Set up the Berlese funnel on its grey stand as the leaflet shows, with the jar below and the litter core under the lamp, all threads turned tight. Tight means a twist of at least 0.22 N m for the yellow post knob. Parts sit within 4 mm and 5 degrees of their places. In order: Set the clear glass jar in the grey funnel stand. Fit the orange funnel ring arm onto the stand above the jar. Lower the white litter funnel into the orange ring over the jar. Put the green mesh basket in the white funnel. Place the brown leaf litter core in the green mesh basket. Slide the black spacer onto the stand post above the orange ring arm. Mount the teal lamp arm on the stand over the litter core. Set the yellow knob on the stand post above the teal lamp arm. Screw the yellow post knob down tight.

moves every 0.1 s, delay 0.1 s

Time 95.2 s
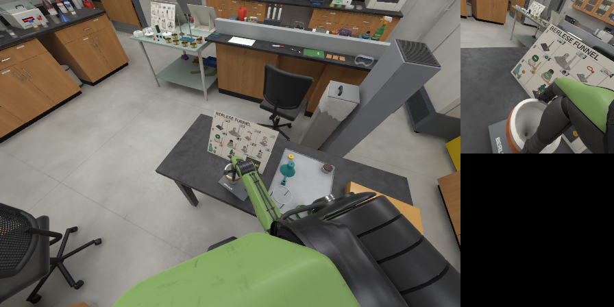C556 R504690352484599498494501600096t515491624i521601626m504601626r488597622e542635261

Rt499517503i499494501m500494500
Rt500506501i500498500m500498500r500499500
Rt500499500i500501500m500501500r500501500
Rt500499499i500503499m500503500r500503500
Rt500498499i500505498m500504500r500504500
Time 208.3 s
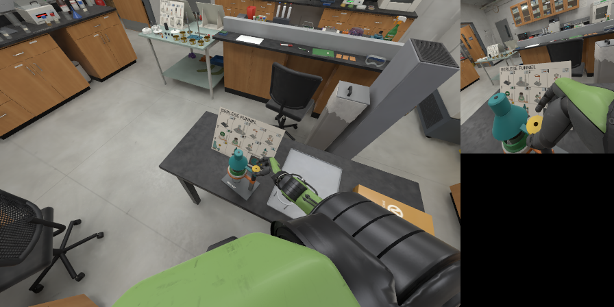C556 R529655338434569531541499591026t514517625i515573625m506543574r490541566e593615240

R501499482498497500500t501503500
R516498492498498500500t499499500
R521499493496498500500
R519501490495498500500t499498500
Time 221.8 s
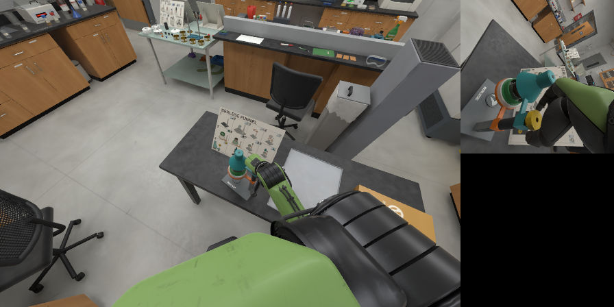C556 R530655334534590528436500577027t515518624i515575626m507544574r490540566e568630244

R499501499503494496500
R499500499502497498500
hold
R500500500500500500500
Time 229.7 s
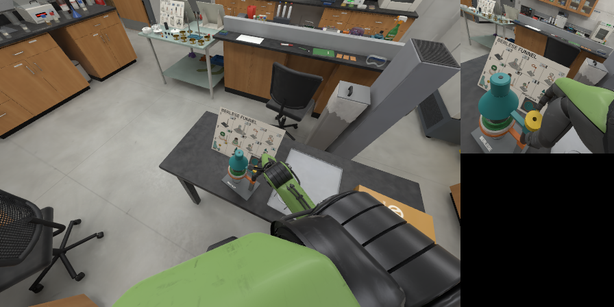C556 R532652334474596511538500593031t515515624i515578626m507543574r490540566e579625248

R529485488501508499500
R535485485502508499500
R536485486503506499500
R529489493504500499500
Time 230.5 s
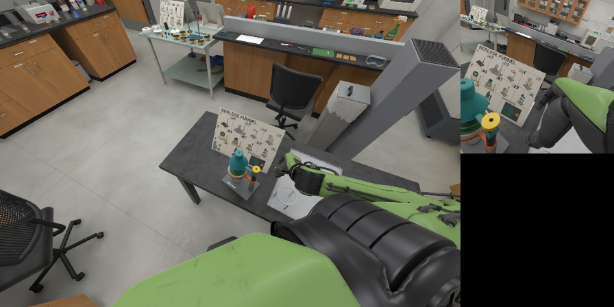C556 R552644328475596514533495594031t515515624i515578626m507543574r490540566e619575267

R495501495495492502500
R495501495496494501500
hold
hold
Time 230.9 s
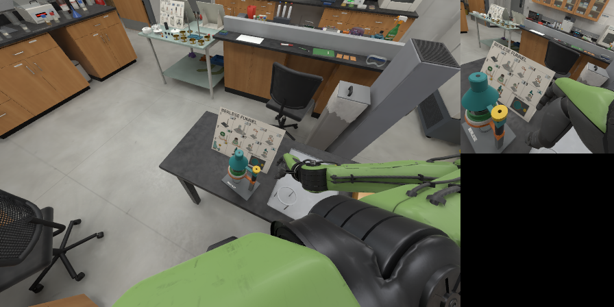C556 R550644327472596508527500596031t515515624i515578626m507543574r490540566e619563278

R500500500500500500500
hold
hold
hold
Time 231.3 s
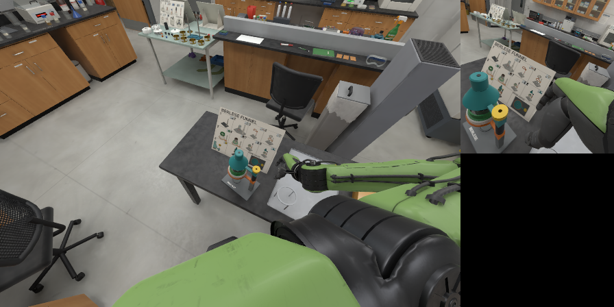C556 R550644327472596508527500596031t515515624i515578626m507543574r490540566e619563278

hold
hold
hold
hold
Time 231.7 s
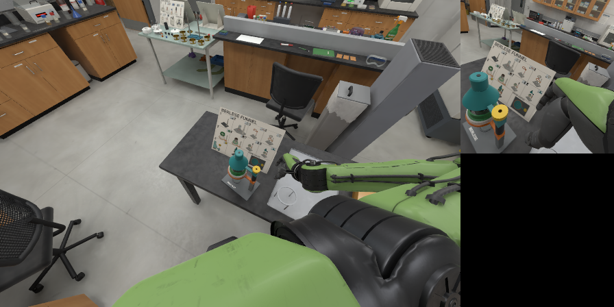C556 R550644327472596508527500596031t515515624i515578626m507543574r490540566e619563278

hold
hold
hold
hold
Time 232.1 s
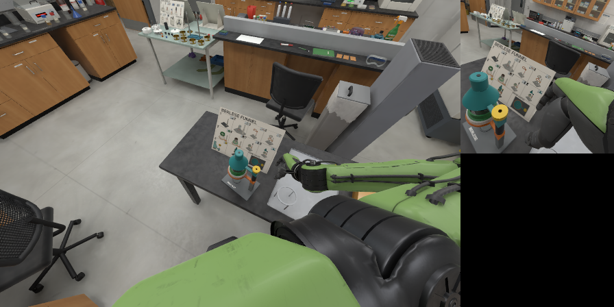C556 R550644327472596508527500596031t515515624i515578626m507543574r490540566e619563278

done
